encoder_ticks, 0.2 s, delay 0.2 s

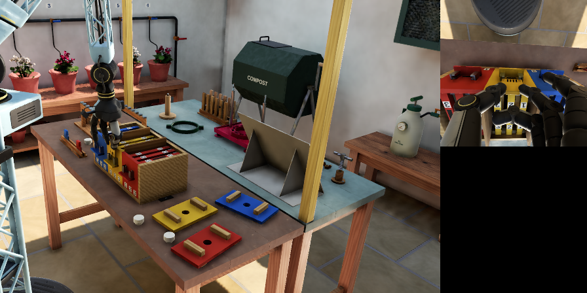R joints 42 33 5 142 36 1 -127, 397 -236 179, 9 0 -100, 59 80 5, 23, tips 0 -26 176, 30 67 178, 0 20 179, -30 -23 134. Torso joints 616. Base. Camera -967 -970 832, 90 20 -40, 25 -97 7
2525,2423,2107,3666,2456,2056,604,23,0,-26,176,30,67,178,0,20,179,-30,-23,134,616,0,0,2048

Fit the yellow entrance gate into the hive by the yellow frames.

2542,2443,2126,3665,2452,2034,605,8,0,-16,174,30,67,178,0,6,174,-30,-23,134,616,0,0,2048
